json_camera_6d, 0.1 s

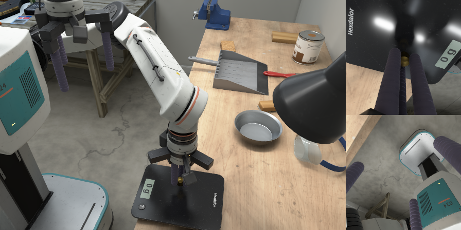R -204 -99 624, -1 77 64, -23 62 -75, 116. L 20 164 724, -1 77 64, -93 23 -29, 17. Camera 644, 1 -77 -64
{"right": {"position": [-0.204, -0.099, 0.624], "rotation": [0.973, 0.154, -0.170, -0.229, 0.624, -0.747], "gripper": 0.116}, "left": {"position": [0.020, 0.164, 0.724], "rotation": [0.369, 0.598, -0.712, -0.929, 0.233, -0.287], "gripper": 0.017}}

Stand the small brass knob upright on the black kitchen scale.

{"right": {"position": [-0.204, -0.098, 0.624], "rotation": [0.973, 0.153, -0.170, -0.229, 0.623, -0.748], "gripper": 0.116}, "left": {"position": [0.020, 0.173, 0.731], "rotation": [0.369, 0.598, -0.712, -0.929, 0.233, -0.287], "gripper": 0.012}}
